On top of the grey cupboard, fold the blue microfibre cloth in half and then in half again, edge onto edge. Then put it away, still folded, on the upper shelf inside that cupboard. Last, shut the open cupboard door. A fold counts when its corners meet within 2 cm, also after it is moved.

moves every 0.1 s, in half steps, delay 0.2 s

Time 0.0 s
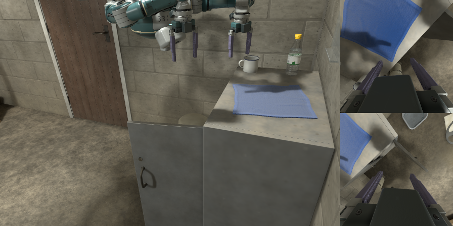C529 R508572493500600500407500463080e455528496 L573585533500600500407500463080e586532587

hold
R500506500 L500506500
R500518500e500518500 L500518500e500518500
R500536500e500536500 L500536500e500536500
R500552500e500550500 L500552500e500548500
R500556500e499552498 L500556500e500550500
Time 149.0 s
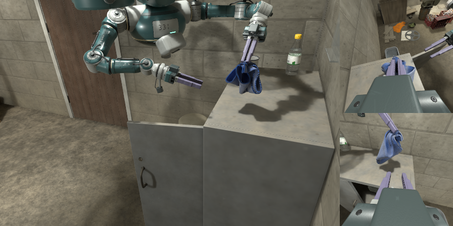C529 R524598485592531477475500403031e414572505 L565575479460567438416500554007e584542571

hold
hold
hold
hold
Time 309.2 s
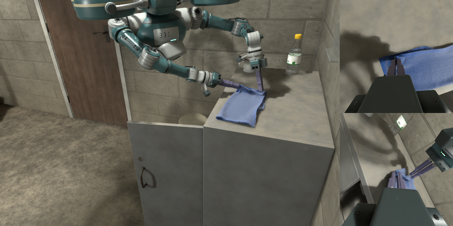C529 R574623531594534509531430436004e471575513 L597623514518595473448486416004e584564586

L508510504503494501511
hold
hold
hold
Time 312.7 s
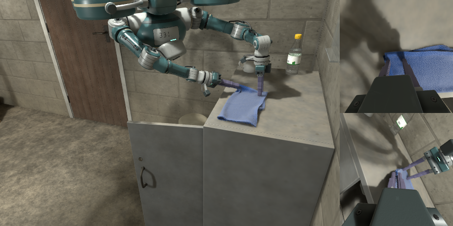C529 R574623531594534509531430436004e471575513 L597628519507600497457500410034e582566575

hold
L500502500
L500504500
L500506500
hold
L500504500
L500506500
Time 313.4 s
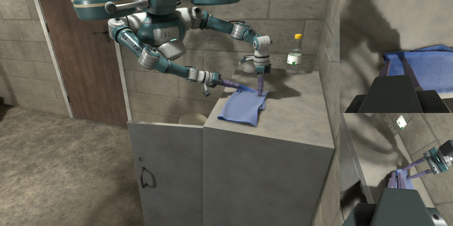C529 R574623531594534509531430436004e471575513 L597629519507600497457500410034e582566575

hold
L500506500
hold
L500506500
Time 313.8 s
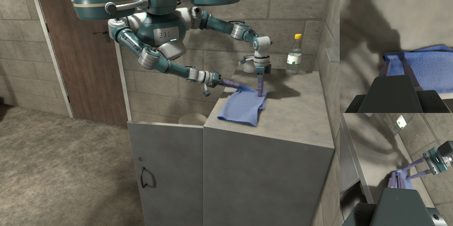C529 R574623531594534509531430436004e471575513 L597629519507600497457500410034e582567575

L500506500500500500490
L500508500500500500490
L498506501500500500490
hold
L498508501500500500490
L498508501500500500490
L499508503500500500491
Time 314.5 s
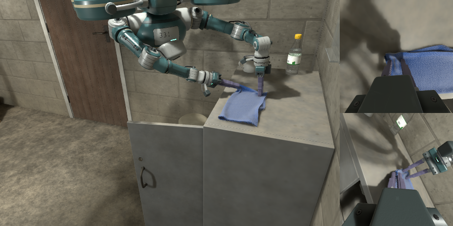C529 R574623531594534509531430436004e471575513 L597629519507600497457500410024e582567575

L499508503500500500492
L499508503500500500494
hold
hold
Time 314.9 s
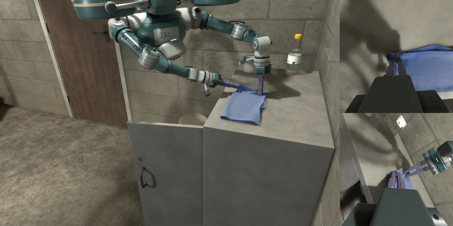C529 R574623531594534509531430436004e471575513 L597629519507600496457500410009e582567575

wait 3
Re506488498
Re513474498
Re520468501
Re521468502
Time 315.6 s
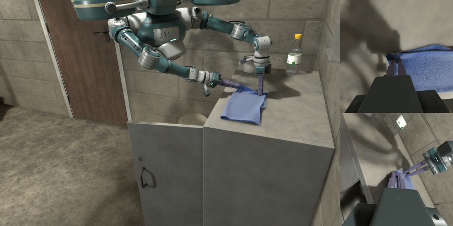C529 R574623531594534509531430436004e471575513 L597629519507600496457499410008e582567575

Re523466506
R497496499504502502500 L497502502
R496488498510508500500e509476499 L497494499500500500500
R495480496520512501500e500482493 L496484498498500501500
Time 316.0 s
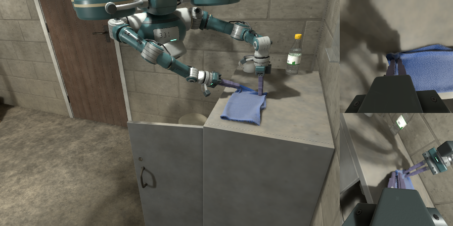C529 R574623531594533509531430436004e475569513 L597629519507600496457500410008e582567575

R494472495528518498500e495482489 L497472495494500502500
R494464492532520497500 L497464492494500502500
R493464493535520498500 L496462488494500502500
R493460486535520495500 L495460482494500502500
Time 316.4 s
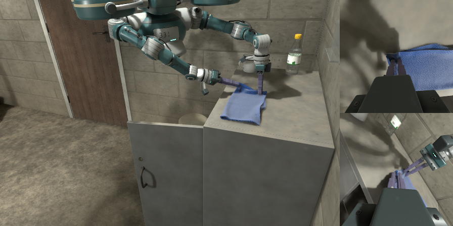C529 R573619530594533506526438426004e476565512 L597627518506600495457498410008e582566576

R489456481533520492500 L491456477493500500500
R486452476534522489500 L490452471492500498500
R485450471533522487500e474492477 L487452467491500497500
R484448470533522487500 L488452465491500497500
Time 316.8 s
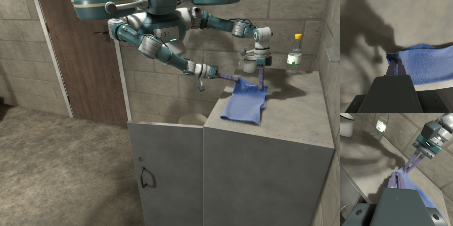C529 R571611528596529500513456411004e473562508 L596619515506599491457494410008e583563575

R484450470533520487500 L488454465492500498500
R482454464531520486500 L485458461492500498500
R478458454530522484500 L483464454490500500500
R474462445529524482500 L480468446487500499500
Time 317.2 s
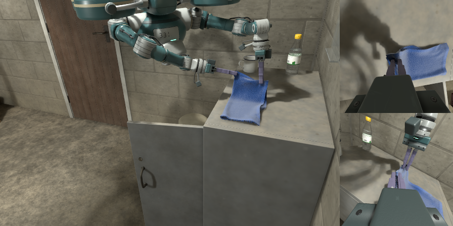C529 R568602522597523492497476403004e468561504 L593609509507599485457489410007e583561572

R472464442528524481500 L477472443487500499500
R472470442528522481500 L479478444490502500500
R473478443529520482500 L480484446490502500500
R474492445533518484500 L481494452490500500500
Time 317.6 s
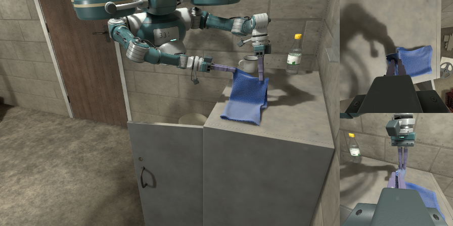C529 R564594513597515481481497402004e460564500 L590603499508597478457484411007e581560566

R475504449534514486500 L485504457
R476512451535512488500 L485510461493500500500
R478514450537512487500 L485512461
R479514456534512489500e474520501 L488512465494500499500
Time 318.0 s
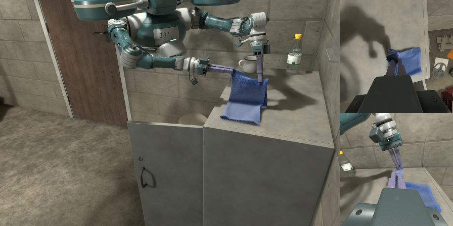C529 R559592502595510472470520407004e453569498 L585601490507596473457479412007e577559559

R481512462529510490500e478514500 L491510470494500499500
R487508475520506494500 L495506479
R494504487 L498504490
R498502497
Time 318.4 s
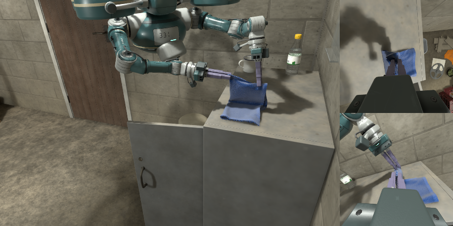C529 R555594493594510467466542416004e447573498 L583602483507595470456476413007e574560554

hold
hold
hold
R496510491510504498500 L500508493497500499500
R490520478520506494500 L496516483494500499500
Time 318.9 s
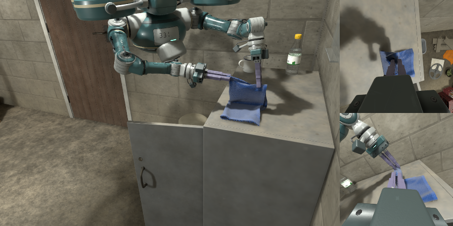C529 R554595491593510466465547419004e446574498 L582603481507595469456475414007e574560553

R486530466529508492500 L490522475494500499500
R484534460535508491500 L487524470493500500500
R485536457536508489500 L488526469493500500500
R483538458536508489500 L488526469493502500500
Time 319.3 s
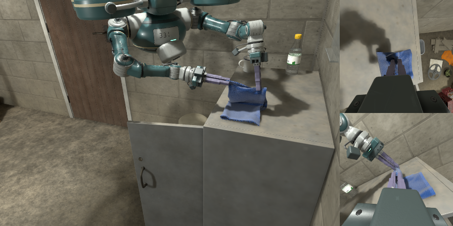C529 R553598486592512464464559427004e445577500 L580605478507594467456473414007e573561552

R486540466536510489500 L489528474493502500500
R488540472538510491500 L490528478493500500500
R490540478539510490500e494536526 L492530481
R489540481538508491500e494538531 L493530483496500501500
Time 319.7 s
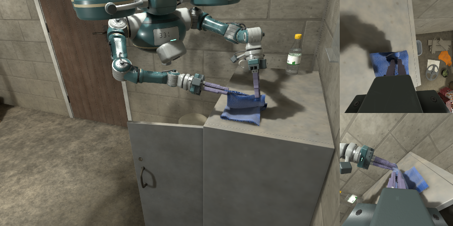C529 R550606479591514462465577446004e442582502 L578611472506593463456469416007e570563550

R491536484533508492500e499534530 L494528485496502501500
R494528487527506493500e502526523 L495522489
R496518491518504495500e500516514 L497512492497500499500
hold
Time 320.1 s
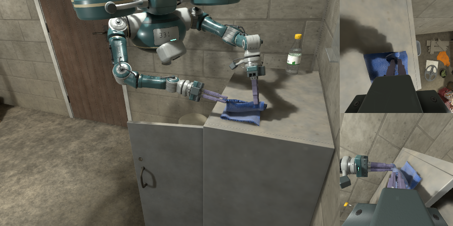C529 R548613475590519461468589468004e441589508 L577616469506592460456467417007e568566548

hold
L502500499
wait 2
R504492509488498504500 L503494508500500500500
R509482520477496506500 L507488517503500501500
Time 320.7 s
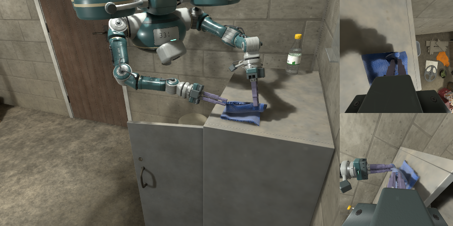C529 R548614474590519461469591473004e441591509 L577617469506591460456466417007e567567548

R513474530469492507500 L511484524504500499500
R514472534465492509500 L511482526504500499500
R515472536462492509500 L511482526504500499500
R515472536462492509500 L511482526504500499500
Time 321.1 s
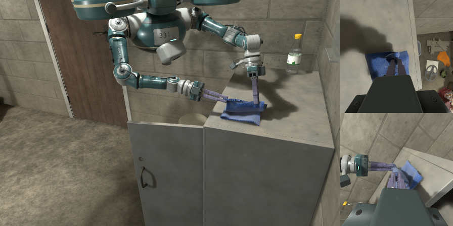C529 R550612478590517461467586461004e441590509 L578615471506592461456467416007e569566550

R515472536462490509500 L511482526507500500500
R515472536462490512500 L511480526
R517472535462490512500e515476483 L511482526504500499500
R517472535462490509500e516474484 L512484528506500498500e517486517
